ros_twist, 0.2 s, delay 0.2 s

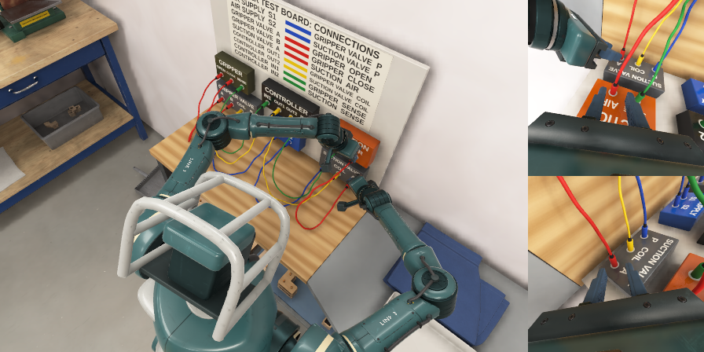R 634 1 108, 50 54 -67, 2 77 63, 34. L 629 47 236, 49 -15 -86, 3 99 -16, 34. Base. Camera -76 -231 1105, 44 39 -81, 65 -76 -1

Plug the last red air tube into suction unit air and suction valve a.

right_twist: {linear: {x: -0.083, y: -0.053, z: 0.192}, angular: {x: -0.41, y: 0.04, z: 0.08}}
right_gripper: {position: 0.054}
left_twist: {linear: {x: -0.156, y: 0.095, z: 0.014}, angular: {x: 0.10, y: 0.06, z: -0.04}}
left_gripper: {position: 0.054}
cmd_vel: {linear: {x: 0.000, y: 0.000}, angular: {z: 0.00}}
